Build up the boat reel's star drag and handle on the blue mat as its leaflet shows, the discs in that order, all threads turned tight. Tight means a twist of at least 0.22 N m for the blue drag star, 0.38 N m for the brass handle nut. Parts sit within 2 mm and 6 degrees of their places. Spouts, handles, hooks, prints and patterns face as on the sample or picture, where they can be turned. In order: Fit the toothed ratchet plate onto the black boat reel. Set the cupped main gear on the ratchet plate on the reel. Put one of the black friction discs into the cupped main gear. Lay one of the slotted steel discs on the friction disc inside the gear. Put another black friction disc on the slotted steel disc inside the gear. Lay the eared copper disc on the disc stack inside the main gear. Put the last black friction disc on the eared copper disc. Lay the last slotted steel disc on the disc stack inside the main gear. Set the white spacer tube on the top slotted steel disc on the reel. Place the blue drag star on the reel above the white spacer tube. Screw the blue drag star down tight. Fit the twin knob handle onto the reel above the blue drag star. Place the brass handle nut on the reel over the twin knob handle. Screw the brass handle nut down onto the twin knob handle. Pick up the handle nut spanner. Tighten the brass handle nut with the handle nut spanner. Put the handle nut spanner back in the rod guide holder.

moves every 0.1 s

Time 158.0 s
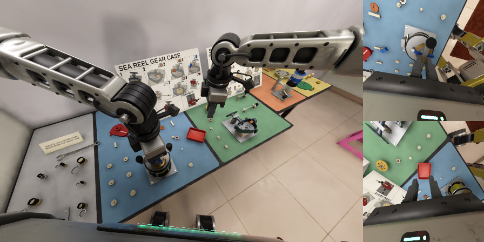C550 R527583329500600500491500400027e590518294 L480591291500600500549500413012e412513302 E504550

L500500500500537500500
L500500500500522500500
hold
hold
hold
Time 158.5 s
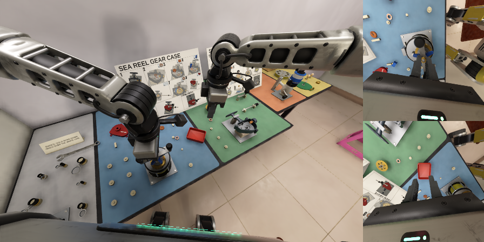C550 R527583329500600500491500400027e590518294 L480591291500600500506500400012e412514302 E504550

L500500500500492500510
L500500500500482500500
L500500500500467500500e501498500
L500500500500454500500
L500500500500449500500
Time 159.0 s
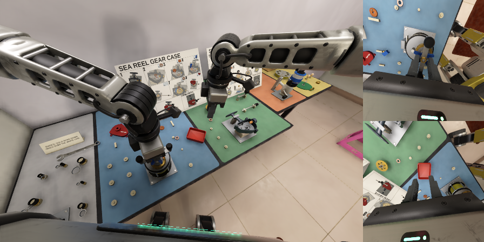C550 R527583329500600500491500400027e590518294 L480591291500600500542500409022e412513302 E504550

L500500500500447500500
L500500500500447500500e500498500
L500500500500447500500
L500500500500447500500
L500500500500447500500
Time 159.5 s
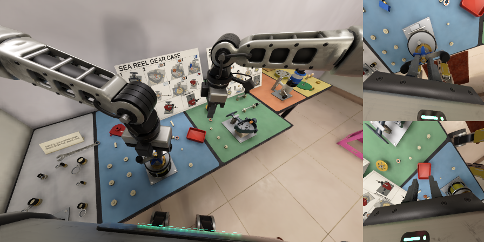C550 R527583329500600500491500400027e590518294 L480591291500600500600500496022e412514303 E504550

L500500500500447500500e499499500
L500500500500447500500
L500499500500447500500
L500500500500447500500
L500500500500447500500e500499500
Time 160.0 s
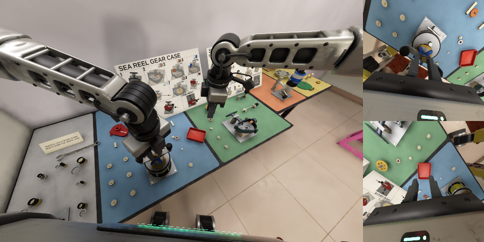C550 R527583329500600500491500400027e590518294 L480591291500600500565501576022e412515303 E504550

L500500501501447500500
L500500500501447500500
L500500500500447500500
L500500500500447499500e500498499
L500500500500447500500
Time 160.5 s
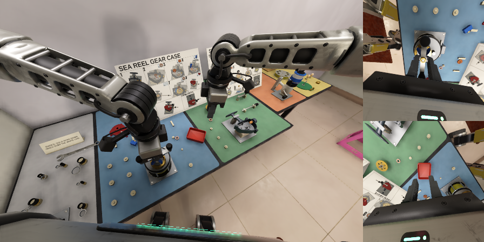C550 R527583329500600500491500400027e590518294 L480591291500600500461500592022e412515302 E504550

L500499500500447500500
L500500500500447500500
L500500500500447500500
L500500500500447500500e501499500
L500500500500447500500
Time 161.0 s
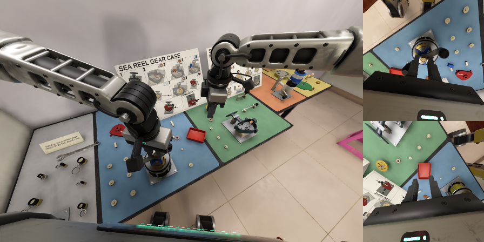C550 R527583329500600500491500400027e590518294 L480591292500600500401500517022e411515302 E504550

L500500499500448500500
L500500499500454500500
L500500500500463500500e501499500
L500500500500478500500
hold
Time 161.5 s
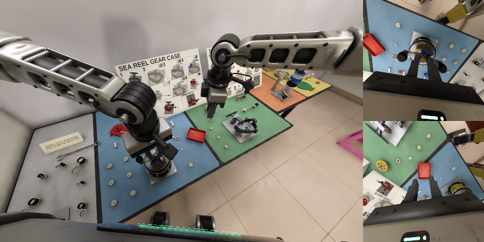C550 R527583329500600500491500400027e590518294 L480591291500600500416500445022e411516302 E504550

L500500500
hold
L500500500500500500478
hold
hold
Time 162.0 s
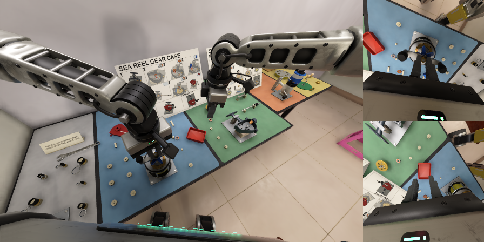C550 R527583329500600500491500400027e590518294 L480591291500600500417500445012e411516302 E504550

hold
L500500500500503500500
L500500500500515500500
L500500500500530500500
L500500500500541500500
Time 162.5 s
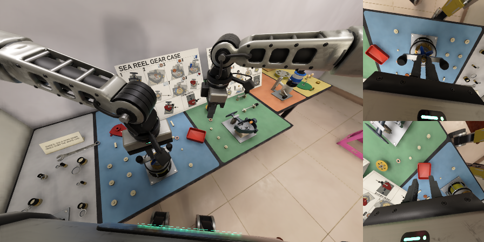C550 R527583329500600500491500400027e590518294 L480591291500600500404500473012e411516303 E504550

L500500500500548500500e501497500
L500500500500551500500
L500500500500552500500
L500500500500552500500
L500500500500551500500e501498500
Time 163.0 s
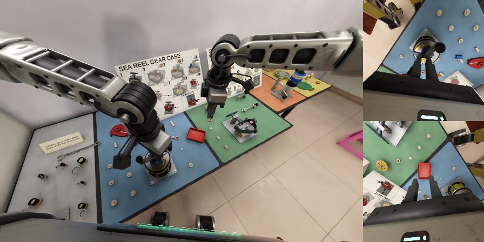C550 R527584329500600500491500400027e590518294 L480591291500600500417500556012e411516303 E504550

L500500500500551500500
L500500500500552500500
L500500500500552500500e501498500
L500500500500552500500
L500500500500552500500
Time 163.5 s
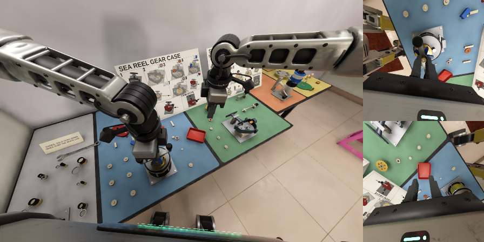C550 R527584329500600500491500400027e590518294 L480591291500600500500500600012e412515303 E504550

L500500500500551500500e500498500
L500500500500551500500
L500500500500552500500
L500500500500552500500
L500500500500551500500e501498500
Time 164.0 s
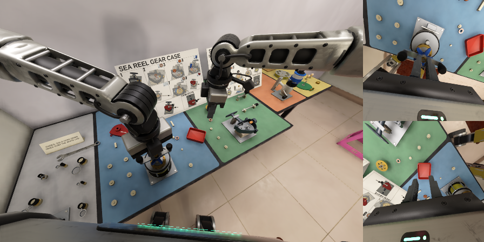C550 R527584329500600500491500400027e590518294 L480592291500600500588500548012e412515303 E504550

L500500500500551500500
L500500500500552500500
L500500500500552500500e501498500
L500500500500552500500
L500500500500552500500
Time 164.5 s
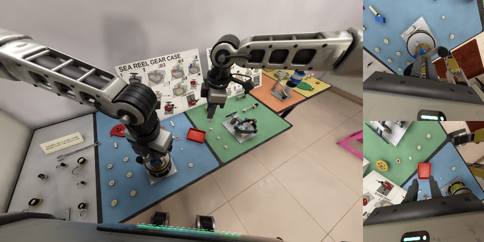C550 R527584329500600500491500400027e590518294 L480592291500600500589500453012e412514303 E504550

L500500500500551500500
L500500500500551500500e501497499
L500500500500551500500
L500500500500546500500
L500500500500537500500
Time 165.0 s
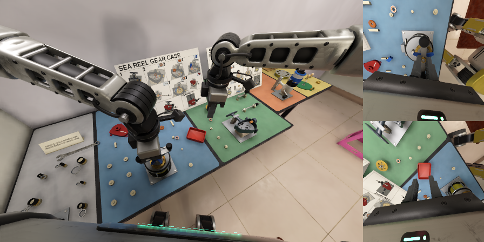C550 R527583329500600500491500400027e590518294 L480591291500600500518500402012e412513302 E504550

L500500500500521500500
L500500500500507500500
hold
hold
L500500500500493500510
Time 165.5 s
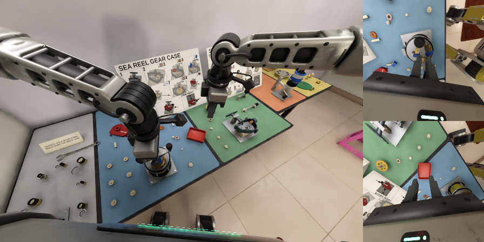C550 R527583329500600500491500400027e590518294 L480591291500600500507500400012e412514302 E504550

L500500500500483500500
L500500500500469500500e501496500
L500500500500456500500
L500500500500451500500
L500500500500450500500
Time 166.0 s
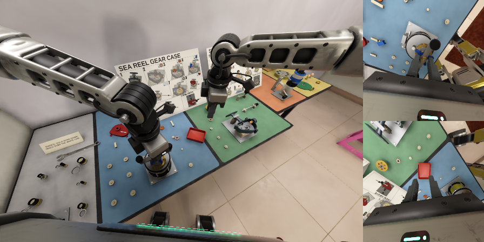C550 R527583329500600500491500400027e590518294 L480591291500600500564500423022e412514303 E504550

L500500500500450500500
L500500500500450500500e501499500
L500500500500450500500
L500500500500450500500
L500500500500450500500
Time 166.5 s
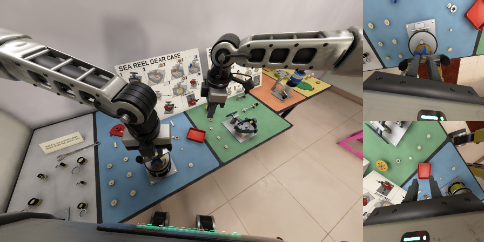C550 R527583329500600500491500400027e590518294 L480591291500600500600500507022e412514303 E504550

L500500500500450500500e500499500
L500500500500450500500
L500500500500450500500
L500500500500450500500e500500500
L501500500500450500500
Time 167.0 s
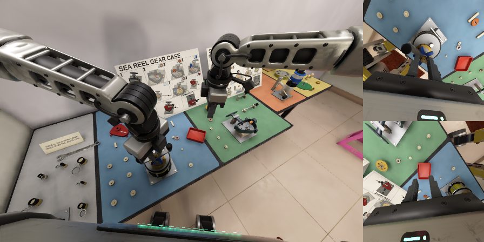C550 R527583329500600500491500400027e590518294 L480592291500600500545500590022e412515303 E504550

L501500500500450500500
L500500500501450500500
L500500500501450500500e500497500
L500500500500450500500
L500499500500450500500
